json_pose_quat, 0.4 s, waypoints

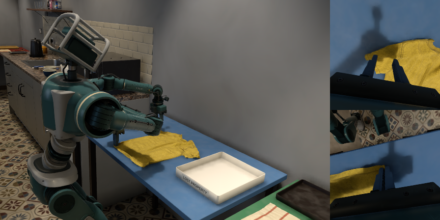R 305 126 815, 1 1 -100, -1 100 1, 3. L 624 155 871, 10 -1 -100, 0 -100 1, 40. Base. Camera -413 -1198 1507, 59 74 -31, 79 -61 5
{"right": {"position": [0.305, 0.126, 0.815], "rotation": [0.003, -0.003, 1.000, 0.003], "gripper": 0.003}, "left": {"position": [0.624, 0.155, 0.871], "rotation": [0.007, 0.999, -0.001, 0.049], "gripper": 0.040}, "base": [0.000, 0.000, 0.000]}

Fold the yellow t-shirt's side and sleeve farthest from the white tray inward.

{"right": {"position": [0.305, 0.125, 0.813], "rotation": [0.001, -0.006, 1.000, 0.002], "gripper": 0.005}, "left": {"position": [0.605, 0.195, 0.865], "rotation": [-0.005, 1.000, -0.002, 0.005], "gripper": 0.044}}
